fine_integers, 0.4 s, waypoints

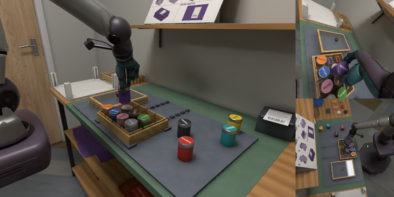R 449 24 173, 0 -1 -100, 71 71 -1, 41, tips 15 18 124, 24 75 125, 6 73 125, -10 42 56, -22 42 51. Base. Camera 93 -549 394, 59 72 -37, 77 -64 -1
44878,2359,17266,-12014,-29011,102,4052,1501,1826,12425,2422,7479,12538,648,7276,12517,-1047,4230,5605,-2198,4160,5140,0,0,0

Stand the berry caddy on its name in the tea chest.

46704,9862,13624,-12032,-29042,9,2590,1603,3134,12234,2346,6711,12410,637,6761,12336,-1068,4256,5568,-2144,4116,5180,-5,-12,1
